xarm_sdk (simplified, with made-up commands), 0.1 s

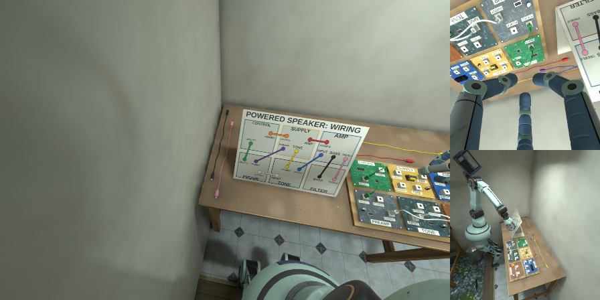R 374 -291 283, 31 -2 -95, 71 67 22, 26, tips 0 -21 147, 18 11 147, -19 11 147. Base. Camera 33 224 754, 53 11 -84, 20 -98 0
arm.set_servo_cartesian([373.6, -291.3, 283.0, 166.9, 12.9, 130.2])
arm.set_gripper_position(158)
arm.move_thumb(0.0, -20.8, 146.8)
arm.move_index(18.4, 10.5, 146.7)
arm.move_middle(-18.6, 11.0, 146.8)
base.move(0.0, 0.0, 0.0)

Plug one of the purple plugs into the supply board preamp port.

arm.set_servo_cartesian([376.5, -291.2, 281.6, 167.2, 12.7, 130.3])
arm.set_gripper_position(155)
arm.move_thumb(0.0, -20.3, 146.5)
arm.move_index(18.5, 10.9, 146.7)
arm.move_middle(-19.2, 11.0, 146.8)
base.move(50.6, -7.5, 0.0)
